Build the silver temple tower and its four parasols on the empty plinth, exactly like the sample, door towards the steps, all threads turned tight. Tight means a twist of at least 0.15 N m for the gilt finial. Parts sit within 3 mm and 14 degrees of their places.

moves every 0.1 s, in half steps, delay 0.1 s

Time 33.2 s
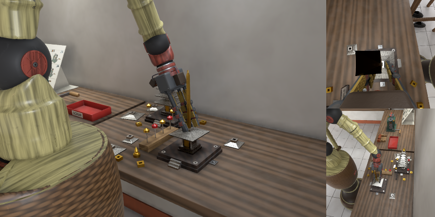C521 R515601478532592476438501421032e461449447

R465480523
R447472542500496500503
R436470553500490500500
R430482569499474502500
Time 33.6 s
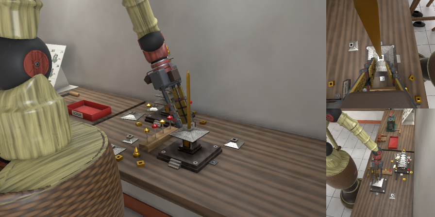C521 R509598483533591476439501421032e457447448

R428498581499458502500
R431512588499450502500
R434516590502448501500
R435520592502448501500
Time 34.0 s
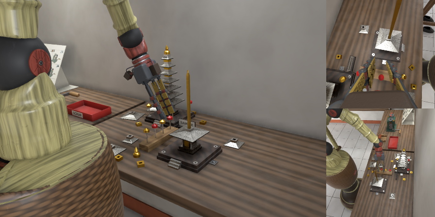C521 R494597499538591484461500408035e447448453

R435522589502448501500
R438526591502448501500
R440528593502450501500
R441530594502450501500
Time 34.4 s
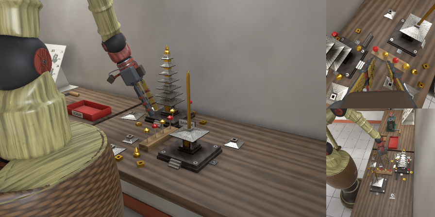C521 R481602519541591498497500400035e440452461

R442530592502450501500
R447532581502454501500
R457534565502462501500
R475536539502476501500e495534537
